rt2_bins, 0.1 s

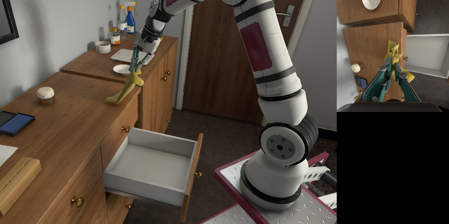R 478 -596 984, 27 -27 -92, -64 66 -39, 8. Camera 863 263 1406, -45 -70 -56, -86 51 7

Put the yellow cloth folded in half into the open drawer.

0 121 136 128 121 119 130 244
